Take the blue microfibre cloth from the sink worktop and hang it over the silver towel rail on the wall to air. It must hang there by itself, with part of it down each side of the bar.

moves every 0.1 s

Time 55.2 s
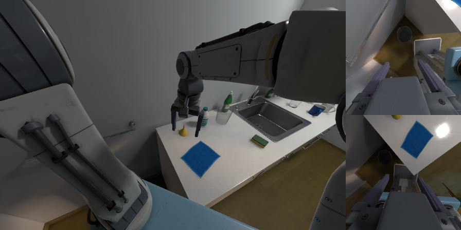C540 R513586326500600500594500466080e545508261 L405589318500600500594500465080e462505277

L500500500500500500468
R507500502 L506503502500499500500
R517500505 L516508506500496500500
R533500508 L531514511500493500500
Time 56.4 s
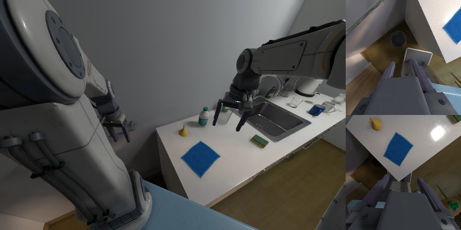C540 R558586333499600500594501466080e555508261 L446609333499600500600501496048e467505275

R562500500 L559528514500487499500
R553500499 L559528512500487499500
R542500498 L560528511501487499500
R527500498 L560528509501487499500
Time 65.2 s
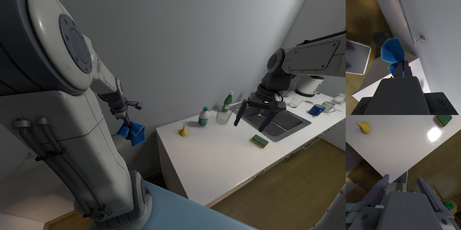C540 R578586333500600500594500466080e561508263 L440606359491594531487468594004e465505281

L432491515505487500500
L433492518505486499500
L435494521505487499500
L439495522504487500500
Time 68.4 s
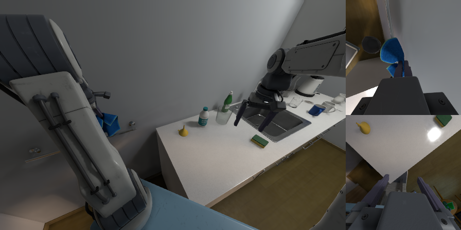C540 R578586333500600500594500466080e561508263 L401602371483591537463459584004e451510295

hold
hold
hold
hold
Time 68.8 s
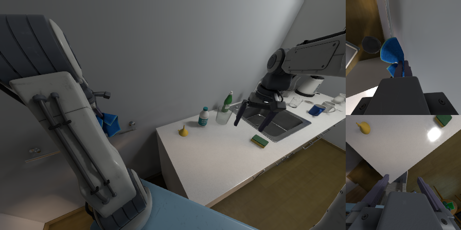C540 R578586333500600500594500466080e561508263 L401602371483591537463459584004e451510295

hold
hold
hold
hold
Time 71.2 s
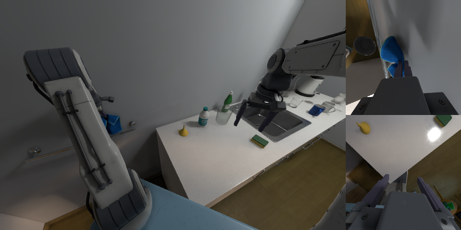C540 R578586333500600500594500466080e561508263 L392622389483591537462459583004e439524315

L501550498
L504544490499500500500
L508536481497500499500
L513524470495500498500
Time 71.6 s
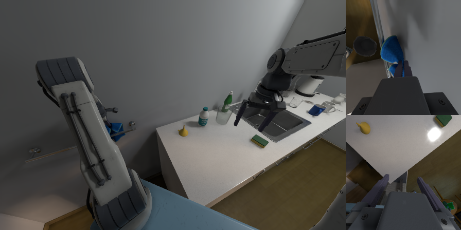C540 R578586333500600500594500466080e561508263 L394638386483592536462460584004e435529320

L516516464494500497500
L517515463492500497500
L516519465491500496500
L513527472490500495500
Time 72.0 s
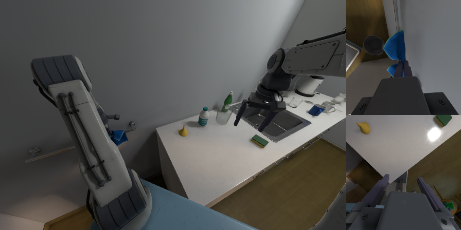C540 R578586333500600500594500466080e561508263 L399644374487595528461469587004e435527318

L510531479490500495500
L506532486491500496500
L503528493493500497500
L501519497
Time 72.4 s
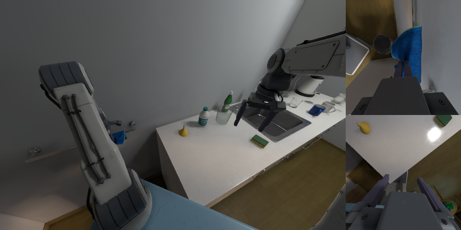C540 R578586333500600500594500466080e561508263 L402655368492598518459481589004e432533322

L500509499498500499500
hold
L500499500
hold
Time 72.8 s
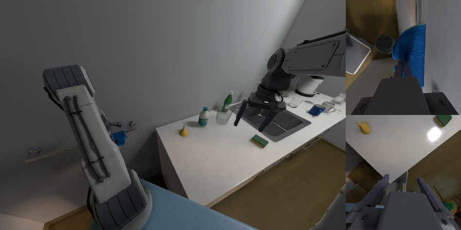C540 R578586333500600500594500466080e561508263 L402657368493598516459482590004e432534323

hold
hold
hold
L500500500
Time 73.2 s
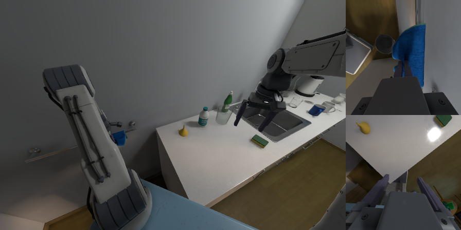C540 R578586333500600500594500466080e561508263 L402657368493598516459482590004e432534323

L500500500500500500532
hold
hold
hold
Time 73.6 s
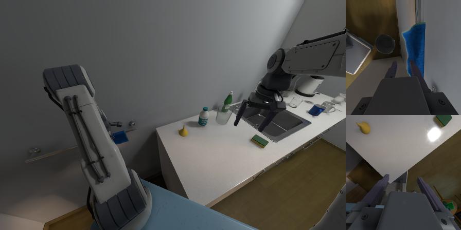C540 R578586333500600500594500466080e561508263 L402657368493598516459482590036e432534323

hold
L502494495
L505487489
L510477480
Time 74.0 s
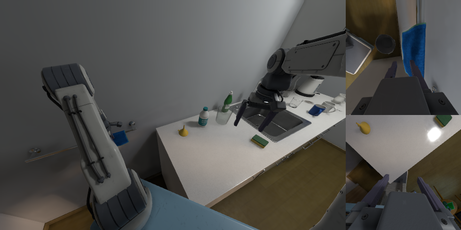C540 R578586333500600500594500466080e561508263 L403655367493598516459482590036e432533322

L514470472
L516465465
L517464461
L517465460
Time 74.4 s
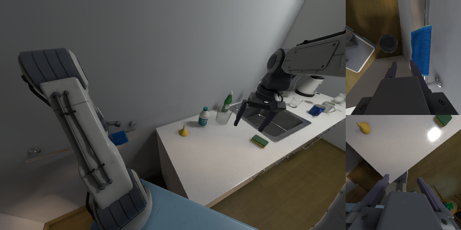C540 R578586333500600500594500466080e561508263 L408644356492598516459482590036e438521312

L517467462
L515473469
L511480476
L507488485
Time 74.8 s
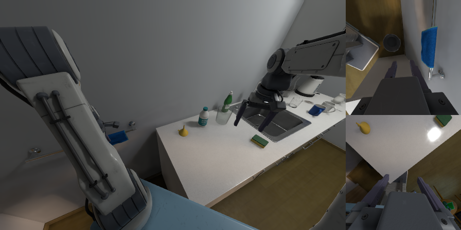C540 R578586333500600500594500466080e561508263 L413634345492598516459482590036e446513300

hold
hold
hold
hold
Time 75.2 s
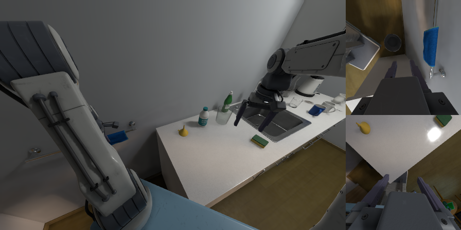C540 R578586333500600500594500466080e561508263 L414632343492598516459482590036e447512297

hold
hold
hold
hold
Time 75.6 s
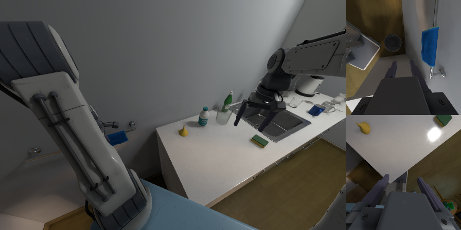C540 R578586333500600500594500466080e561508263 L414632343493598516459482590036e447512298

hold
hold
hold
hold
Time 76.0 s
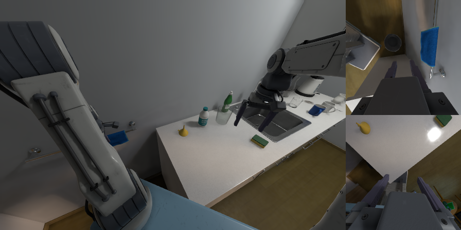C540 R578586333500600500594500466080e561508263 L414632343493598516459482590036e447512298

hold
hold
hold
hold
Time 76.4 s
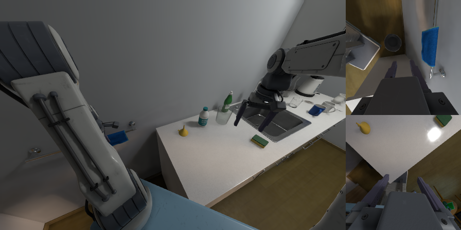C540 R578586333500600500594500466080e561508263 L414633343493598516459482590036e447512298

hold
hold
hold
hold
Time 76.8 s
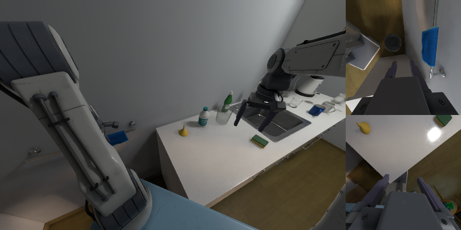C540 R578586333500600500594500466080e561508263 L414633343493598516459482590036e447512298

hold
hold
hold
hold
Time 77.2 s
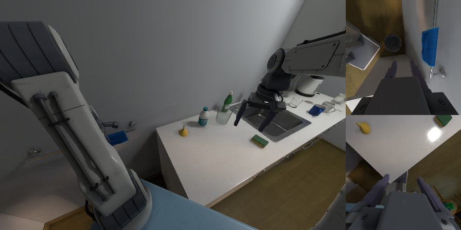C540 R578586333500600500594500466080e561508263 L414632343493598516459482590036e447512298

hold
hold
hold
hold
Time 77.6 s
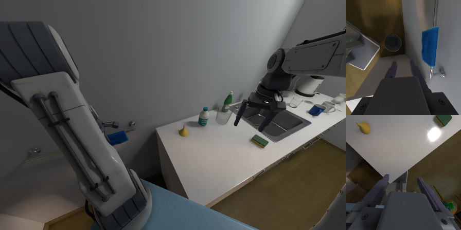C540 R578586333500600500594500466080e561508263 L414632343493598516459482590036e447512298

done
